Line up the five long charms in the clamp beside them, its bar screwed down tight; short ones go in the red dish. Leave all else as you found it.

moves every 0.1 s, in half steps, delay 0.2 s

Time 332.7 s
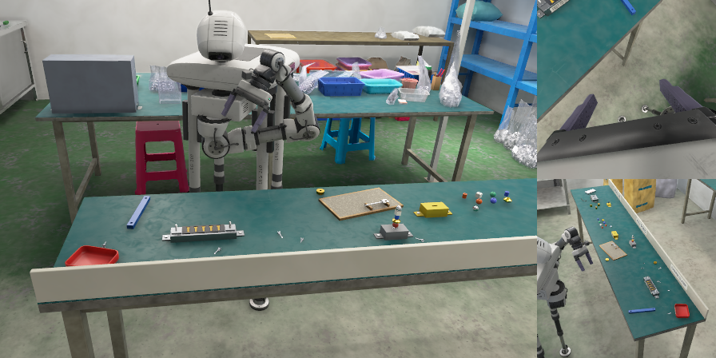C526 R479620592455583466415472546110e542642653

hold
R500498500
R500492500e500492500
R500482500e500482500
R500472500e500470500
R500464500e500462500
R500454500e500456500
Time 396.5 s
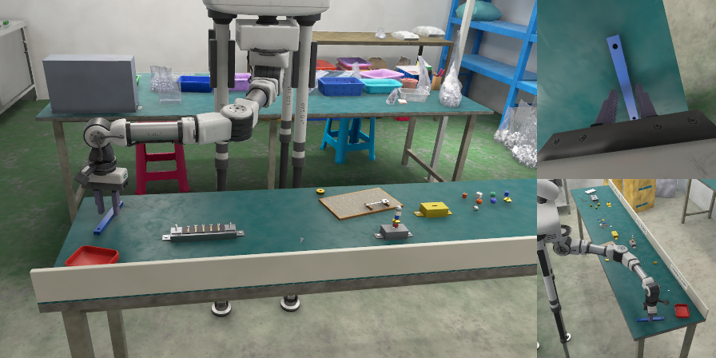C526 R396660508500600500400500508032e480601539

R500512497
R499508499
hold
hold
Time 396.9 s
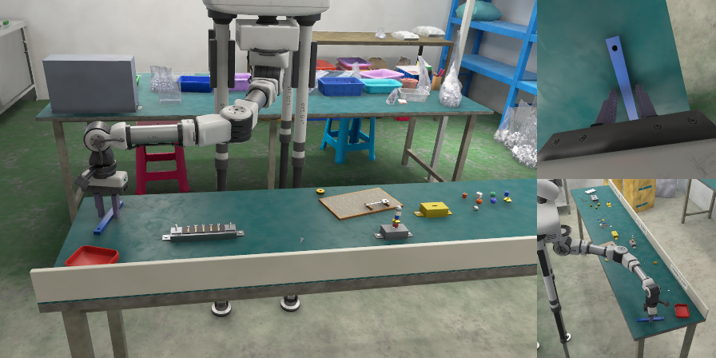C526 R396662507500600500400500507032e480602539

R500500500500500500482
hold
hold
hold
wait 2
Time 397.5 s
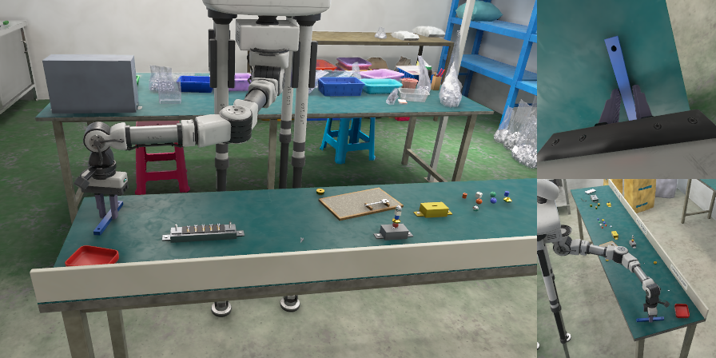C526 R396663508500600500400500508017e479602539

R500500500500500500495
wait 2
R500488500
R503472500
R517448495499510501500
R537434491497522503500
R566434481488536508500
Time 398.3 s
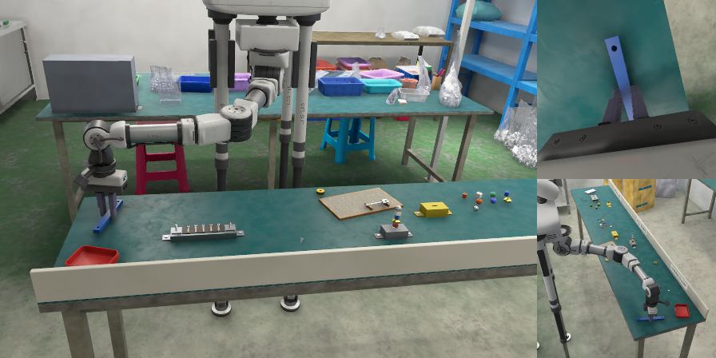C526 R396660507501600500400501508017e480601539

R586444477478546511500e620490485
R599462474468554512500e644496493
R601474472464556511500
R605488471466558501500
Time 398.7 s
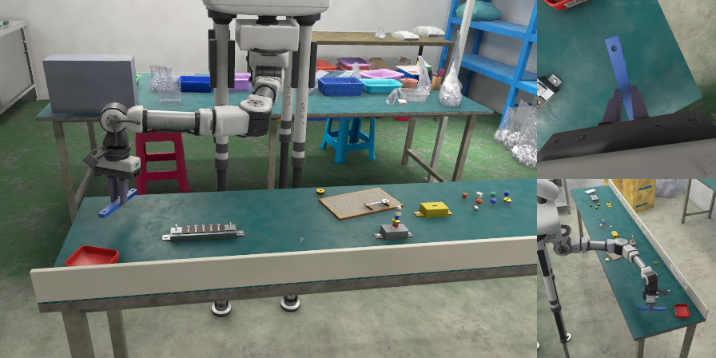C526 R407648504495600492404497530017e496596536

R608494471474558491500
R610498470490560480500
R610500470506560473500
R607500470522560470500
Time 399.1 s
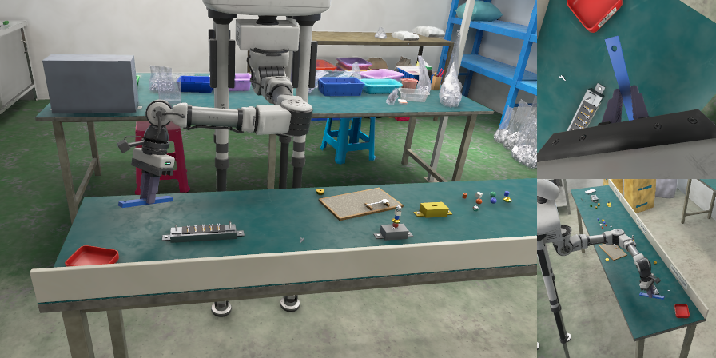C526 R428644499485595474424506565017e523595538

R605504471529558472500
R598510472528554478500
R586516477521550484500
R561518484512536492500
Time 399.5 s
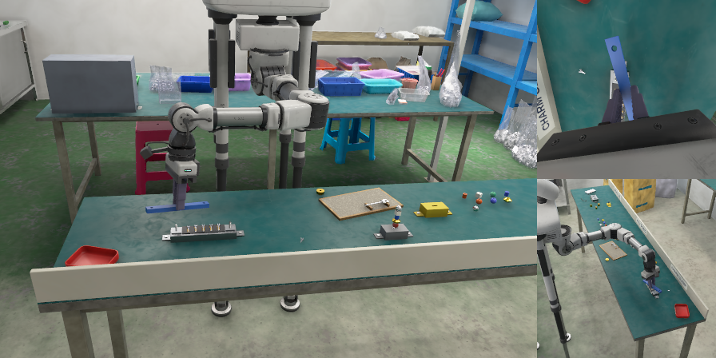C526 R450645493495599489458508590017e532590541

R535518491503520497500
R513512497501508499500
hold
hold
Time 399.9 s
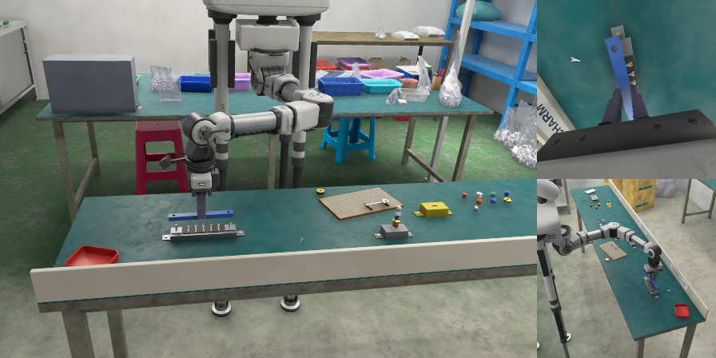C526 R463648489500600500483500598017e536591542

hold
R501502501
R501504501499500501500
R501510501
R500514500497500500500
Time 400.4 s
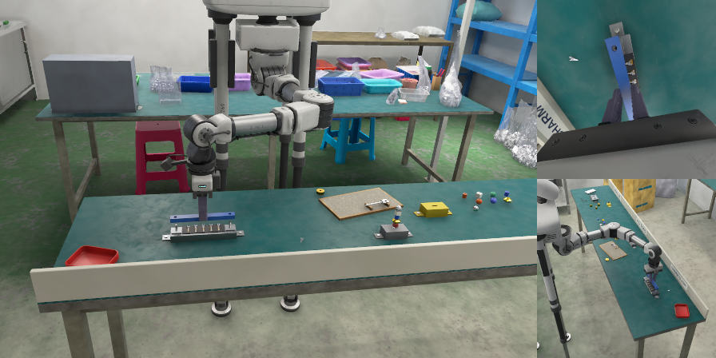C526 R464649489500600500484500599017e536591542

R500518500
R500518500e501518501
R501518501e501520501
R500518500e501512501
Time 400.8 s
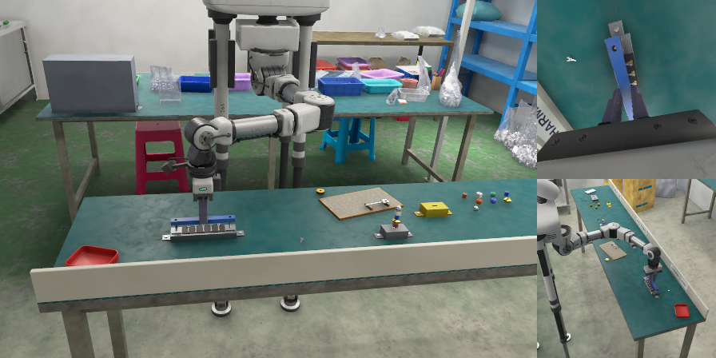C526 R464651490500600499484501599017e536592542

R500518500
R500516500
R500512500
R500508500
